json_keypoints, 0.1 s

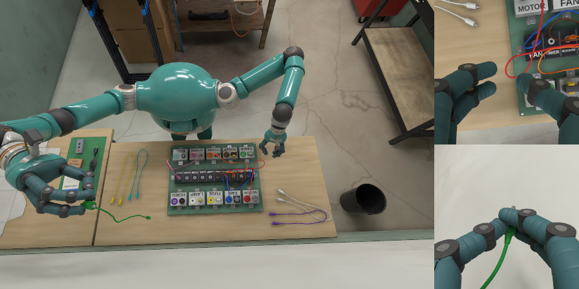R 581 -64 1579, 49 87 0, 61 -35 71, 0, tips 0 -7 143, 12 0 144, -12 15 148. L 326 421 1063, 33 -1 -94, -17 -98 -5, 20, tips 0 19 146, 12 -18 147, -12 -18 147. Base. Camera 639 172 1951, -38 1 -93, 3 100 -1
{"right": {"points": [522.4, -168.5, 1579.0, 575.3, -60.6, 1571.6, 587.6, -67.5, 1585.8], "thumb": [0.0, -7.1, 143.3], "index": [11.5, 0.4, 144.4], "middle": [-11.5, 14.7, 148.0]}, "left": {"points": [286.6, 422.3, 1176.1, 323.0, 401.3, 1062.0, 329.9, 440.2, 1063.9], "thumb": [0.0, 18.8, 145.7], "index": [11.5, -17.7, 146.7], "middle": [-11.5, -18.1, 147.0]}, "base": [0.0, 0.0, 0.000]}

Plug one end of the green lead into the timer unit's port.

{"right": {"thumb": [0.0, 0.7, 139.5], "index": [11.5, -1.5, 143.8], "middle": [-11.5, 2.7, 143.7]}, "left": {"points": [286.6, 422.3, 1176.1, 323.0, 401.2, 1062.0, 329.9, 440.3, 1063.9], "thumb": [0.0, 19.2, 145.7], "index": [11.5, -18.1, 146.6], "middle": [-11.5, -17.7, 146.9]}}
